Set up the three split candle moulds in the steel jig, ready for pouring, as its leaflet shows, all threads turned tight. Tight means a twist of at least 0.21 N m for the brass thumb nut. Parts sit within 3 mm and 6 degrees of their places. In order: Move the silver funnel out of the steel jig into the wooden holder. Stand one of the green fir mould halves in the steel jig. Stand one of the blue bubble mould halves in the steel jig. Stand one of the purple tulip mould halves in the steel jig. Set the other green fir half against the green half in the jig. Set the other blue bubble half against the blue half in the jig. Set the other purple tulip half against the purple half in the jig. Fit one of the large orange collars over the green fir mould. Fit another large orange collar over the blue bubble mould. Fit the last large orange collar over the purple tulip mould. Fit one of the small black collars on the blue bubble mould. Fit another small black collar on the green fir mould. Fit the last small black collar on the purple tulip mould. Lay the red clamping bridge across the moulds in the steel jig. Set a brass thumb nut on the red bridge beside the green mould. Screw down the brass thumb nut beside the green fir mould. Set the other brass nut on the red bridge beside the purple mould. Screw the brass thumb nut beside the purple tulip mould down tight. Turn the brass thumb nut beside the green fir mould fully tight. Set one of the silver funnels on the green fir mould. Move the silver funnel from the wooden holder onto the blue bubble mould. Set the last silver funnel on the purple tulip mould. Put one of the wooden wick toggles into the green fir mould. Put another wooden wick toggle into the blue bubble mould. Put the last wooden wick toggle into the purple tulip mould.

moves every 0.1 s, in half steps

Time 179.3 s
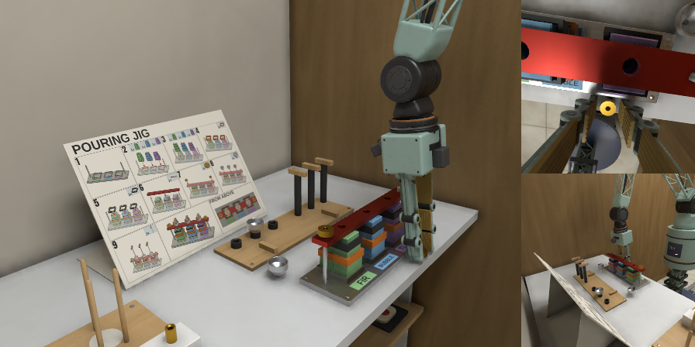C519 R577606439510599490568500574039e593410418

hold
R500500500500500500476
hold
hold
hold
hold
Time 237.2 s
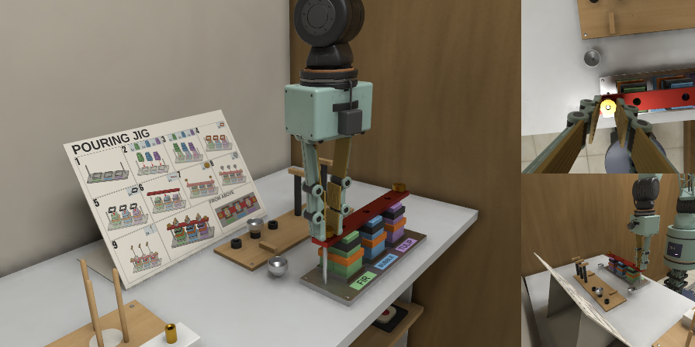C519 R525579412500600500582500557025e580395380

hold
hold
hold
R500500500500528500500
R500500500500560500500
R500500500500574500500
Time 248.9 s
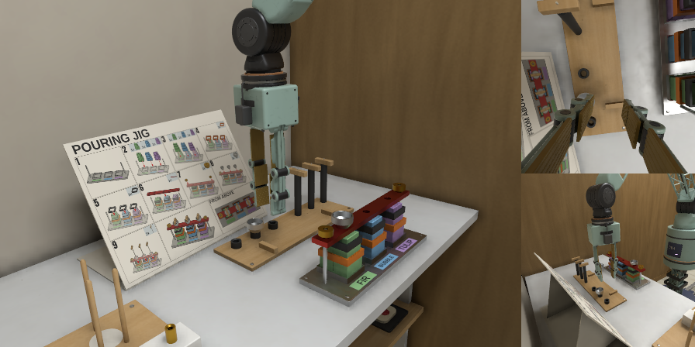C519 R498585454502600498553498415052e569419402

R446538550
R463532535
R481520519
hold
hold
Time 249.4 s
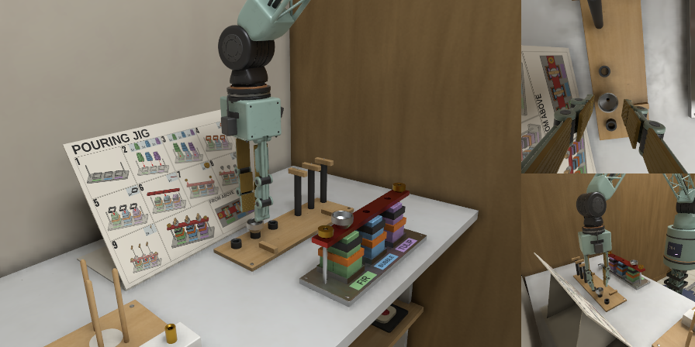C519 R492590460500600499553499415052e563429407

R500498500502500501500
hold
hold
R501504498
R500520500
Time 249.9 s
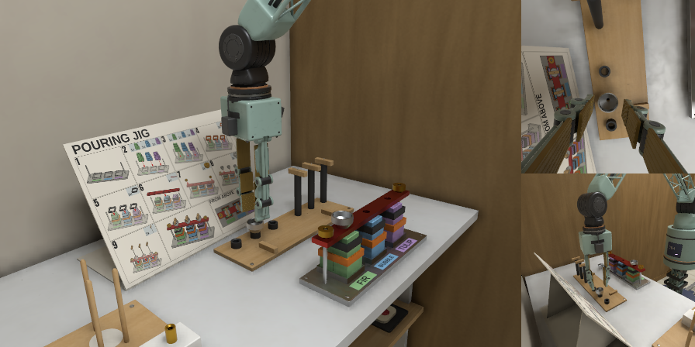C519 R492591460500600500553500415052e563429407

R500536500
R500536500
R500524500
R500514500
R500510500
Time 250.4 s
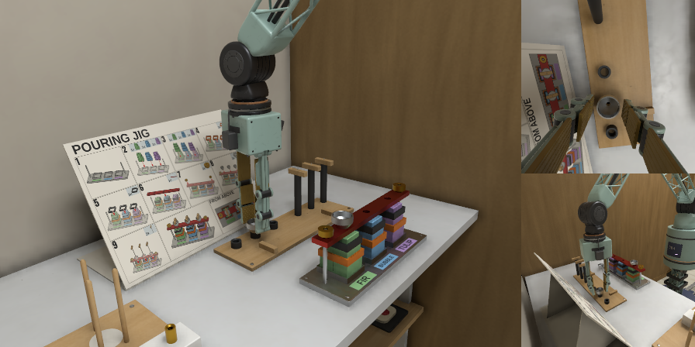C519 R492598460500600500553500415052e561433409

hold
hold
hold
R500500500500500500482
hold
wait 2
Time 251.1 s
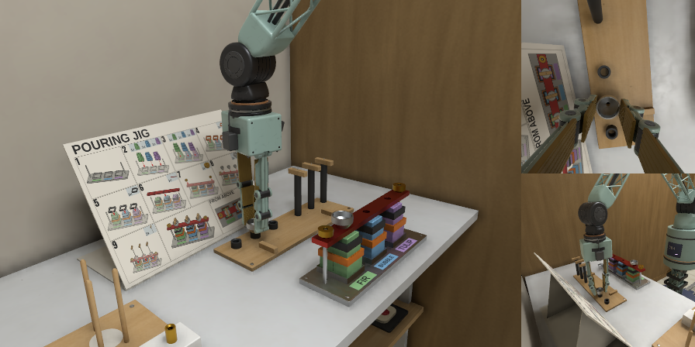C519 R492598460500600500553500415039e561434409

hold
hold
R500500500500500500492
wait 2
R500472500
R504444497
R527426487
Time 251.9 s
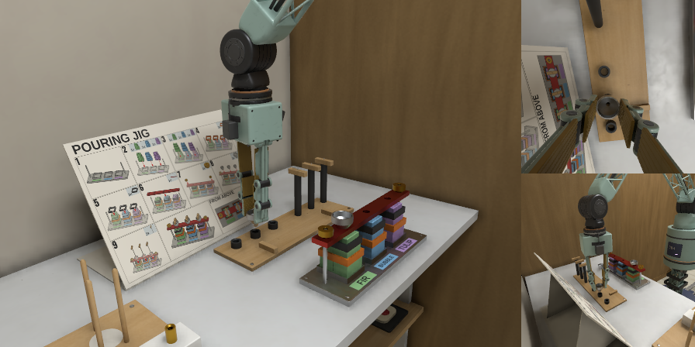C519 R492590460500600500553500415039e563430407

R553434478
R583444468
R606454459
R618462454
R619462453
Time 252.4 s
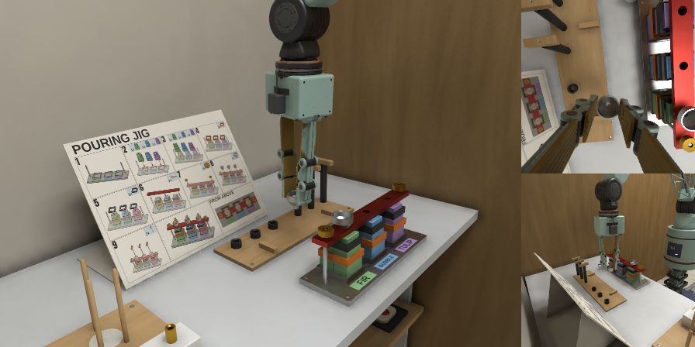C519 R518577450497600501553503415039e579407400

R619464453496500495500
R618468454
R610474457
R592484463
R564504473
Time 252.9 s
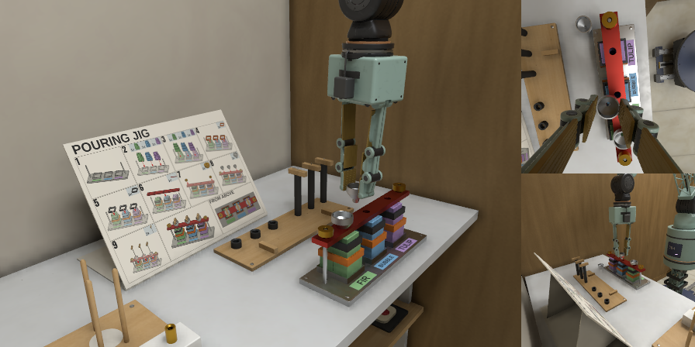C519 R545570439497600501553502415039e597390393

R535518485
R514520496
hold
hold
hold
hold
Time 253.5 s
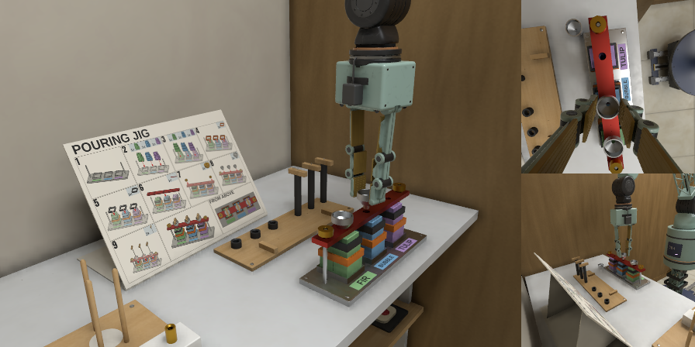C519 R548573438500600499553500415039e597390394

R500504500
R500510500
R500512500
R500510500
R499508502
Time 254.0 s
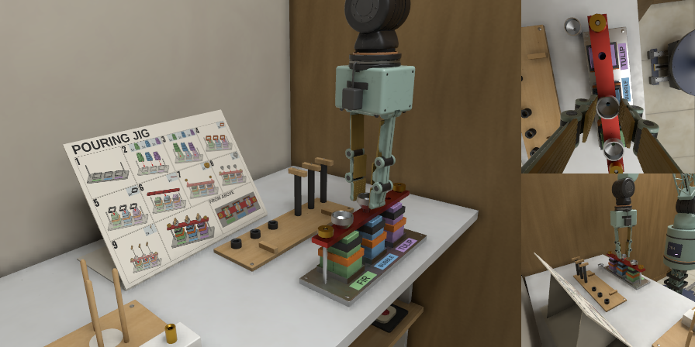C519 R549575438500600499553500415039e596392395

R499510502
R500510500
R500510500
hold
hold
